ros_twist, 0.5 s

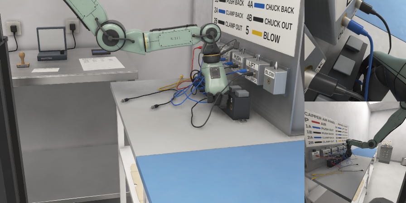R 695 -81 33, 16 46 -87, -9 -87 -48, 0, tips 18 44 127, 25 67 130, 8 54 76, -14 52 67. Base. Camera 220 -1326 477, 17 93 -32, 98 -18 -1

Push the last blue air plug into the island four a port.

twist: {linear: {x: -0.019, y: 0.000, z: 0.001}, angular: {x: 0.00, y: 0.00, z: 0.00}}
gripper: {position: 0.000}
thumb: {thumb_x: -0.016, thumb_y: -0.040, thumb_z: 0.021}
index: {index_x: -0.007, index_y: 0.039, index_z: 0.024}
middle: {middle_x: 0.000, middle_y: 0.000, middle_z: 0.000}
ring: {ring_x: 0.000, ring_y: 0.000, ring_z: 0.000}
cmd_vel: {linear: {x: 0.001, y: 0.000}, angular: {z: 0.000}}
